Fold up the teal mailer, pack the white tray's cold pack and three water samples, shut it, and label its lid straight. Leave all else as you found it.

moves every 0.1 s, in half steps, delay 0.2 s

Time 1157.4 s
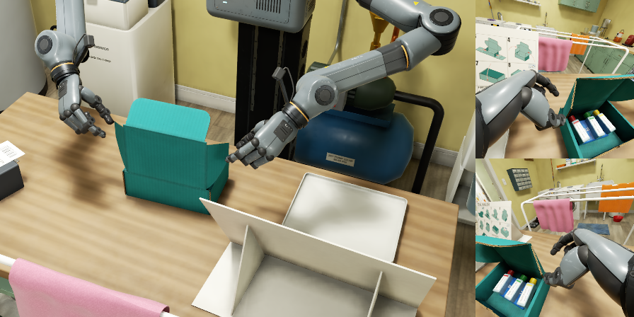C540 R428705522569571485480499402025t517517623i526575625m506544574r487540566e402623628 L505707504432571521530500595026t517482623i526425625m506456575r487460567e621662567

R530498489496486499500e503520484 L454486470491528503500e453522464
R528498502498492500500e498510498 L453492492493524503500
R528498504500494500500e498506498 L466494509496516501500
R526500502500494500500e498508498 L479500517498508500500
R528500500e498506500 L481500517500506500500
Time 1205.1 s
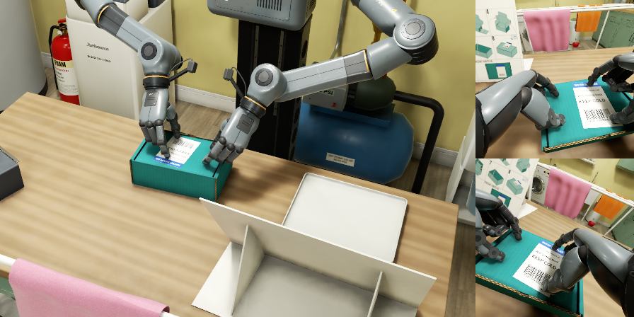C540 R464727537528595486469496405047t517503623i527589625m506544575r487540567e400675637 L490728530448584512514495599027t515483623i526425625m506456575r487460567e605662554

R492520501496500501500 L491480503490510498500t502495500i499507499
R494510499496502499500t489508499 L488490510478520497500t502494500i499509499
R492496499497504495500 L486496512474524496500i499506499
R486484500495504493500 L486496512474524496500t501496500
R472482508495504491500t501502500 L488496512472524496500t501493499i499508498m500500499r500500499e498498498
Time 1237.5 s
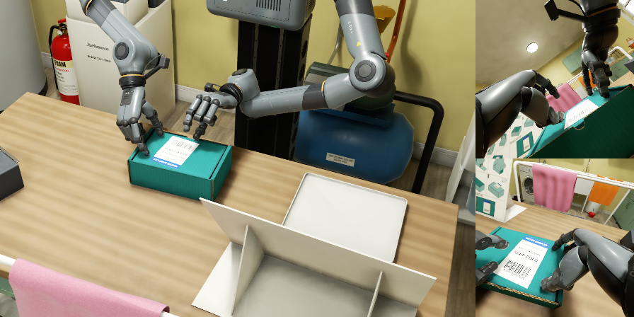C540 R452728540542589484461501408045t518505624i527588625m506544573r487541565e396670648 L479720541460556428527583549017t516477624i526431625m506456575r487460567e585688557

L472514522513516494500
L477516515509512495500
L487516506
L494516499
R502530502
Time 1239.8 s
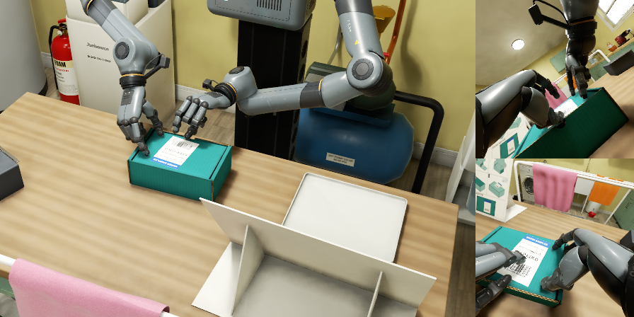C540 R452728541542590484461501408044t519507624i528592625m506544573r487541565e396670648 L472724545455565438537576553016t516475623i526431625m506456575r487460567e583687556

Rt497499500i499492501 Lt501508502
Rt497501500i499491501m500500498r500500498 L494514485t501509502
Rt498502500i499490501m500500497r500500497
R500524500i499489501m500500497 L494514485500500498500t501510502
R500496488504496501500m500500497r500500497 L494510485507504493500t501511502
R499470469502492500500t498501500i499490501 L494506485514508488500t501511502
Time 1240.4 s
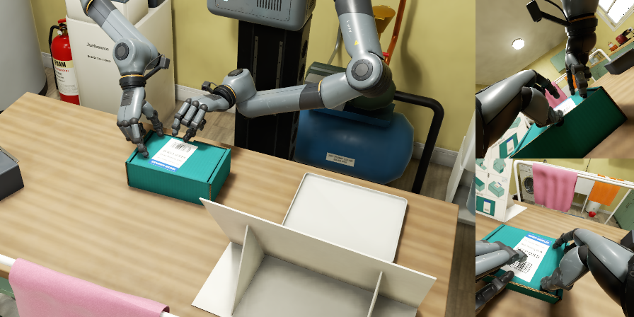C540 R452728540542590484461502408046t519507624i528594624m506544572r487541564e396670648 L472725544455564438537576553013t516473623i526431625m506456575r487460567e583687556

R500466437500490502500t499495500i500501500m500500505r500499504 L494502487519510485500t501512502
R503482417498490502500t499495500i500504500e515498431 L497498491519510485500
R504496426498492502500r500500505e516500440 L499498496516508488500t500512501
R502498464 L502500500509504493500t499511501
hold
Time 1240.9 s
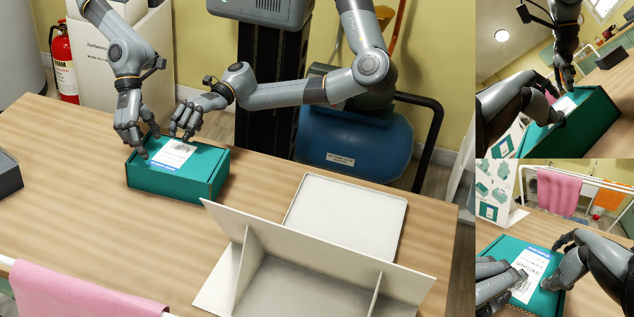C540 R452723529542590487467501405044t517505624i527588625m506544573r487540565e397669638 L471724542459576450549565558016t518476624i526431625m506456575r487460567e586682553

R500498502 Lt498508500
Lt498507500
R500502498
R500500498 L500500498t498504500
R500500500
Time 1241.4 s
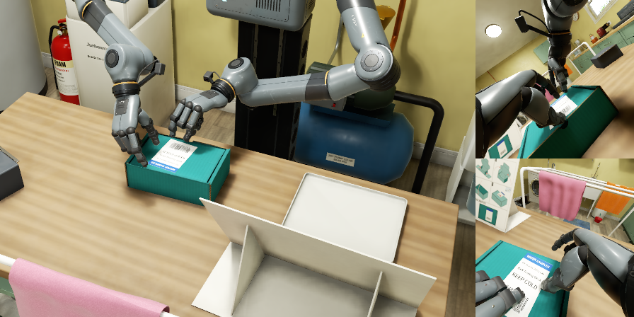C540 R452723524541590487469501405046t517504624i527589625m506544575r487540567e399668634 L471723542460579453551561560020t518480624i526431625m506456575r487460567e586680553

Lt498502500
Lt498501500
Lt499500499
Lt499499499
R501502480500498500500 L500502502503504496500t500498499
R501502454498496500500 L499500504509508493500t500497500
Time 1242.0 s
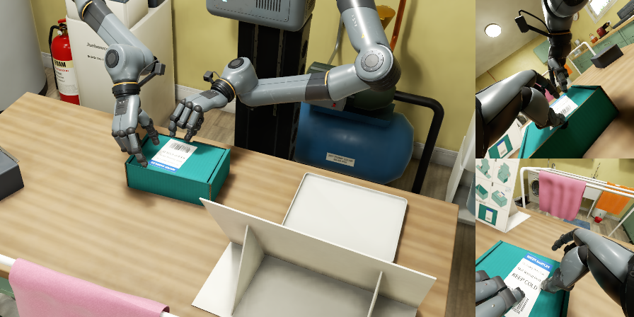C540 R452723524541590487469501405046t517504624i527589625m506544575r487540567e399668634 L471723542460579454551561560021t516481624i526431625m506456575r487460567e586680553

R503500430496494499500 L502498502509506493500t501497500
R505500416496492501500 Lt501497500
R507504418496492501500
R509514431496494501500
R511526453
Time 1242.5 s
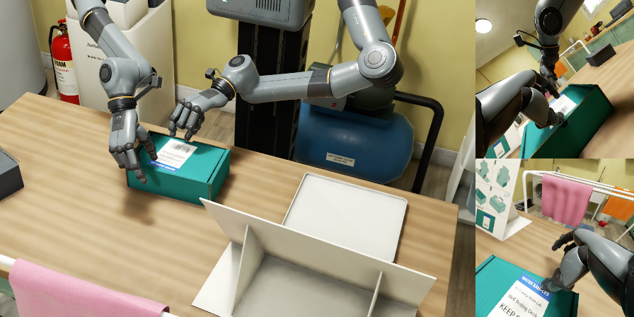C540 R453723508542590487474498403046t517504624i527589625m506544575r487540567e403670623 L471724543462583459556556561017t516477623i526431625m506456575r487460567e588677552

R516536478498498502500
R514534500e511516494 L500502500
R510524512e501512504 L500506500
R508512515e496510510 L500508500
R507506517e494508513 L500508502
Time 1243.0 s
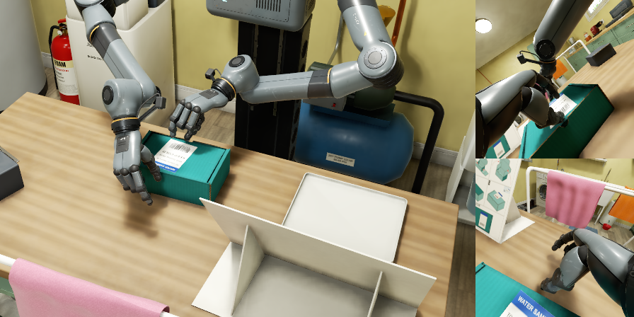C540 R456731500542590487477497403046t517504624i527589625m506544575r487540567e411673614 L471724543462583459556556561017t517477623i526431625m506456575r487460567e588677552

R506502513e496506510 L500506500
Re499504504
Rt501497500 Lt500502501
Rt501495500
Lt500503501
R502502502t501494499 L498504498
L497504493t500504501
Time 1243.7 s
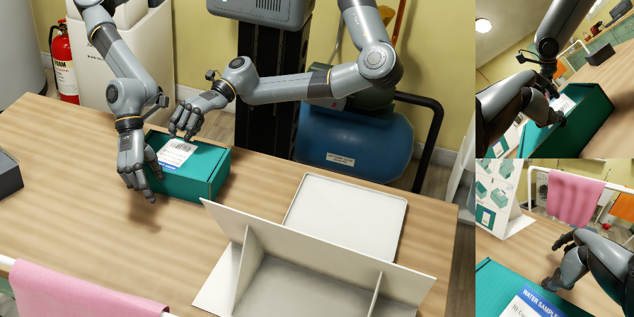C540 R458732503542590487477497403044t516506624i527589625m506544575r487540567e410675616 L471725543462583459556556561015t517475623i526431625m506456575r487460567e588678552

R503502505t501493499 L497504491
Rt501492499 L497504491t500504501
R503502505t501491499 L496506489
Rt501490499 L496508489t499503500
R505502507t501489499 L496512487
Rt501487499 L496514487
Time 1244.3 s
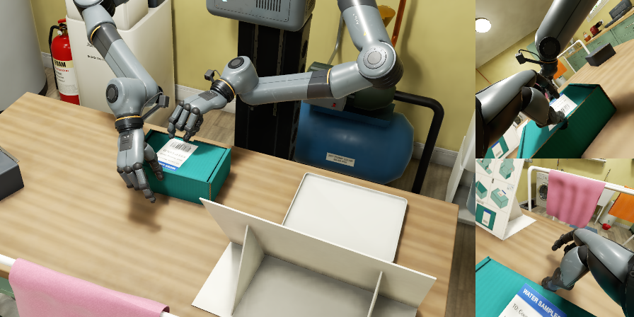C540 R458731503542590487477496403042t517508624i527589625m506544575r487540567e409675617 L470724542462583459556556561017t517477624i526431625m506456575r487460567e587678552

R505504505t501485499 L496516485t499500500
R505504505t501483498 L497516483
R505504507t501482498 L495518481t499498500
Rt502481497 L495520481
Rt502478497 L495522481t499496500
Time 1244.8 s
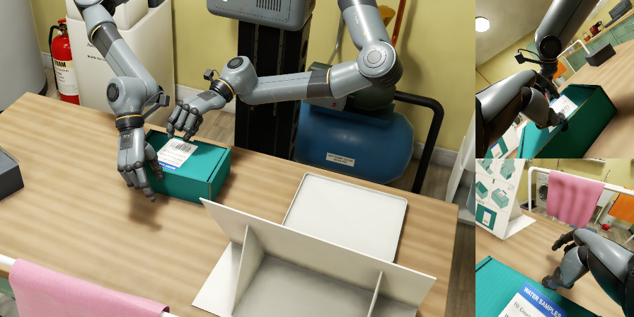C540 R458731504541590486477496403040t516510624i527589625m506544575r487540567e409675617 L470724541462583460557555561020t517480624i526431625m506456575r487460567e587677552

R503506505t501481497
Rt500486497
Rt499488497 Lt498507502
Rt499490497 Lt498508502
Rt500493497 Lt498510502
